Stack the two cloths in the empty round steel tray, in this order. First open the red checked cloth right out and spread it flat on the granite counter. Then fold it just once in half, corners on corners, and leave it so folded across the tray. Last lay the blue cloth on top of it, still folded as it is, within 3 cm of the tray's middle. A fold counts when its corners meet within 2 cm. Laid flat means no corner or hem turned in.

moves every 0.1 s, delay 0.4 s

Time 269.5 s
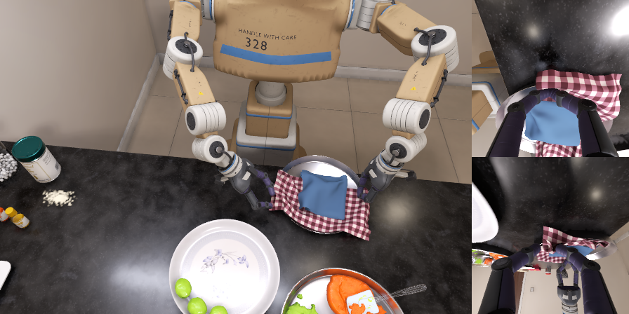C554 R519702366565574486521500598021t500478646i500516647e461640434 L584709374486599502490500401000t500505643i500495645e613624423

hold
Ri500505502
hold
hold
hold
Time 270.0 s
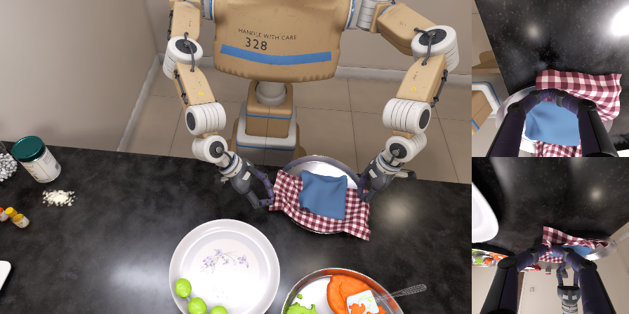C554 R519702366565574486521500598006t500486645i500509645e461640434 L584709374486599502490500401000t500505643i500495645e613624423

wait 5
R498500504
R497503504
R497505504
R498505504
R498504504
hold
R499499503
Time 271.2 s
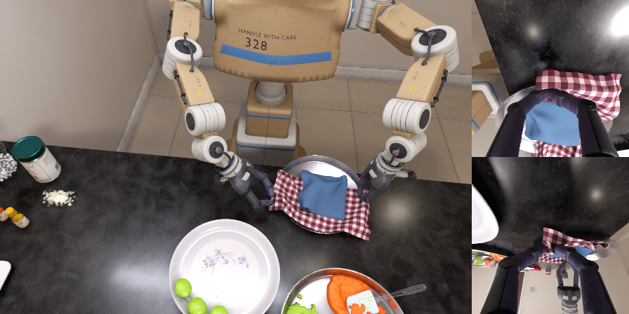C554 R518703366565574486521500598012t500485646i500514647e460640434 L584709374486599502490500401000t500505643i500495645e613624423

hold
hold
R503499503
R506499503
R510500503
